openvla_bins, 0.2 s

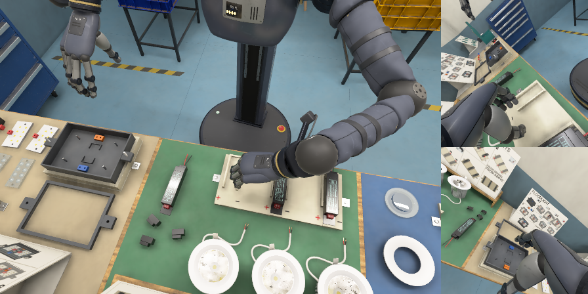R -278 -172 614, 4 50 86, -34 82 -46, 96, tips 15 -12 123, 21 106 124, 4 106 125, -13 107 122, -28 104 102. L 87 75 662, 4 49 87, 96 22 -17, 43, tips 15 -18 125, 21 -75 126, 4 -76 126, -13 -77 121, -27 -78 109. Camera 698, -4 -50 -86

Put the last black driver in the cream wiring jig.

128 128 128 128 128 128 255 128 128 128 128 128 128 128 128 128 128 128 128 128 128 128 91 128 129 127 128 129 114 128 128 128 128 128 128 128 128 128 128 128 128 128 128 128
